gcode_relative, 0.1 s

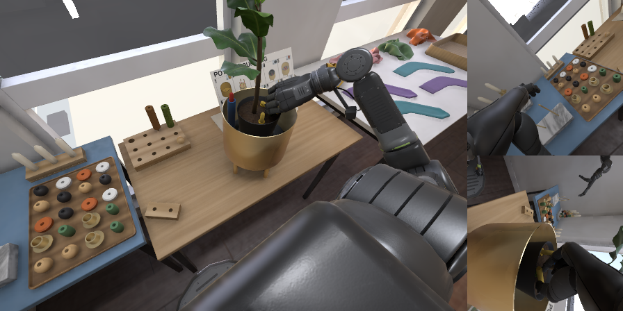R 372 -423 294, 68 -5 -73, 4 100 -3, 9, tips 15 30 124, 16 64 126, 7 44 74, -10 40 66, -21 39 60. L 371 402 339, 0 0 -100, -97 26 0, 96, tips 14 31 112, 21 -124 112, 4 -125 113, -13 -125 110, -29 -121 89. Base. Head -36 52. Camera 62 -44 678, 48 -36 -80, -59 -81 1

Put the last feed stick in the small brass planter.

T1 G91 G1 X0.1 Y0.0 Z-1.1 A0.0 B0.0 C0.0 S9.4
